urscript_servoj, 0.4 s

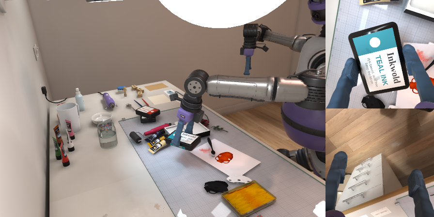R joints 100 29 -80 116 -75 100 -92, 370 -90 160, 0 0 -100, 0 100 0, 100. L joints 115 75 -114 74 -80 76 -15, 524 592 101, 27 -5 -96, -22 -97 -1, 73. Torso joints 84. Camera 278 1313 543, 37 -84 -40, -92 -38 -6
servoj([1.7460, 0.5109, -1.3944, 2.0204, -1.3155, 1.7369, -1.5979]) # right
rq_move(0) # right
servoj([2.0009, 1.3015, -1.9928, 1.2919, -1.3994, 1.3278, -0.2656]) # left
rq_move(68) # left
set_torso([0.084])

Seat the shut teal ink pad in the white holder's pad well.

servoj([1.7472, 0.5107, -1.3937, 2.0208, -1.3147, 1.7374, -1.5972]) # right
servoj([2.0161, 1.2393, -2.0100, 1.4913, -1.3550, 1.2965, -0.2862]) # left
rq_move(93) # left
